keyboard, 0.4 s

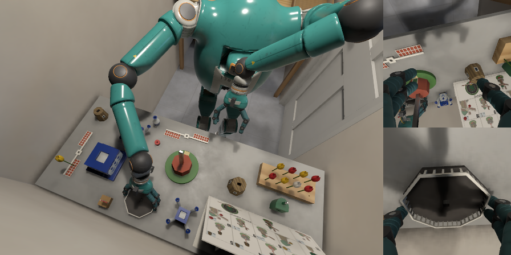R -179 808 85, -14 91 -39, 94 0 -34, 120, tips 0 -71 145, 12 67 146, -12 66 146. L 173 672 359, -11 87 -49, 84 -18 -51, 94, tips 0 56 145, 12 -55 147, -12 -55 147. Base. Camera 832, 3 89 46, 100 -3 0

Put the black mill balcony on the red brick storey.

R> d3 r44 e1 x22 thumb 0 13 2 index 0 -12 2 middle 0 -10 2
